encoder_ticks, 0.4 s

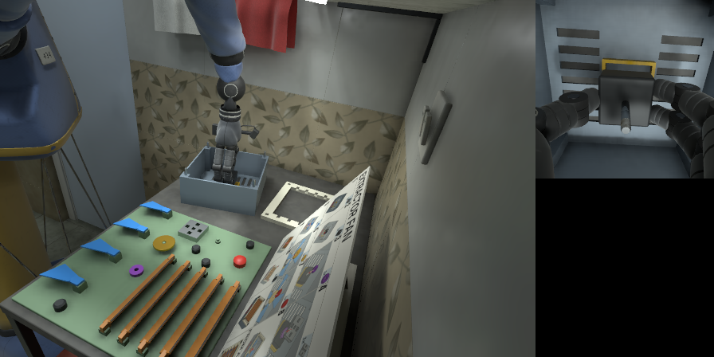R joints -52 143 37 125 -51 9 -77, 627 -256 61, 1 0 -100, -43 -90 0, 49, tips 0 -36 176, 15 36 178, -15 36 178. Torso joints 666. Base. Camera 460 -1049 521, 31 81 -50, 95 -29 11
1451,3676,2467,3470,1465,2146,1169,49,0,-36,176,15,36,178,-15,36,178,666,0,0,2048

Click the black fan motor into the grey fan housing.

1440,3675,2462,3464,1471,2138,1168,35,0,-5,165,15,11,171,-15,12,171,666,0,0,2048
